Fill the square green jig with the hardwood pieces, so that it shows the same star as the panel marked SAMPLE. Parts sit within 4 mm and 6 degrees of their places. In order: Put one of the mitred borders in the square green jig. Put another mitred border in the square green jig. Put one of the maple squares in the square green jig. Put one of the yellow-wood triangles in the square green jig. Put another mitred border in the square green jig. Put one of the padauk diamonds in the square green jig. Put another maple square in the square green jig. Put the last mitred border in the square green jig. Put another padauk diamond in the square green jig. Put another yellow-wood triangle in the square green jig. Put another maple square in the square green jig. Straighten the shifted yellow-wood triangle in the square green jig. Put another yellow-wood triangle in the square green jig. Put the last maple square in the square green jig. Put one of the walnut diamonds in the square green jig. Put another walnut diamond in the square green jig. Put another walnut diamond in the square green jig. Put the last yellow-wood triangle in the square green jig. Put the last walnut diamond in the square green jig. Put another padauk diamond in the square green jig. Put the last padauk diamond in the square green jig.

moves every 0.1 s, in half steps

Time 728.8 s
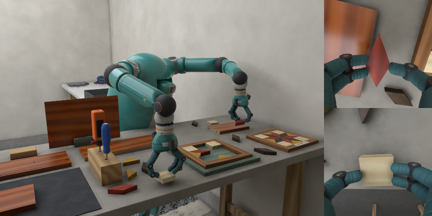C512 R503603456500600500584500554043t500467632i512526630m488528631e454526509 L602594593510599508560500420029t500524630i512478632m488478632e588524662

R537464532500502500500t500504498m500495499
R558478547t500505497i500495499m500494499
R570482557500502500500t500504499i500498501m500498501
R562486552t500505500i500496501m500496501
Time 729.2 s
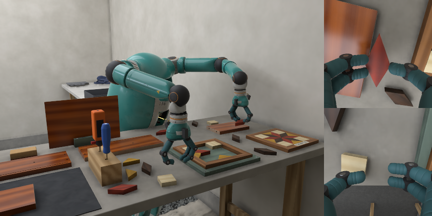C512 R516597467500600500585500553032t500473629i512522630m488522630e456522509 L602594593510599508560500420029t500524630i512478632m488478632e588524662

R532492529500502500500t500504501i500496501m500496501
R507498507t500504500i500495500m500495500
Rt500504500i500495500m500495500
R500500500t500504500i500495500m500495500
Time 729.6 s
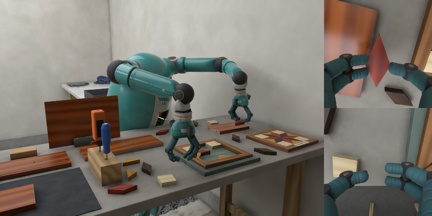C512 R518596469500600500585500552022t500478629i512517630m488517631e457522509 L602594593510599508560500420029t500524630i512478632m488478632e588524662

Rt500496500i500508500m500508500
Rt500489500i500514500m500515500
Ri500514500
Rt500493500
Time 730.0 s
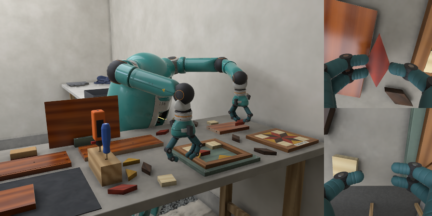C512 R518596469500600500585500552043t500469630i512529631m488529631e457522509 L602594593510599508560500420029t500524630i512478632m488478632e588524662

hold
Rm500501500
Lt500486492i500512494m500512494
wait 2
R480498483500510500500t500497503i500506506m500506506
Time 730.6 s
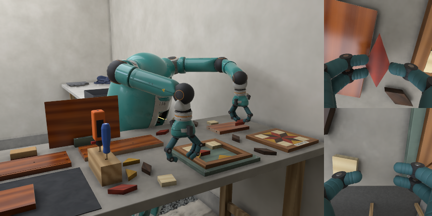C512 R518596469500600500585500552046t500468630i512531631m488531631e457522509 L602594593510599508560500420029t500524630i512478632m488478631e588524662

R459496463500520500500t500493509i500508509m500507509
R448502454500524500500
R450512455500524500500t500496505
R458516462500520500500
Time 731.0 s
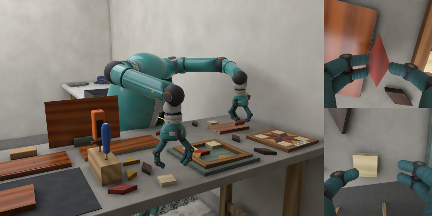C512 R509596461500600500592500539060t500461638i512539639m488538639e454523509 L602594593510599508560500420029t500524630i512478632m488478631e588524662

R468516471500516500500
R483510485
hold
R500500500
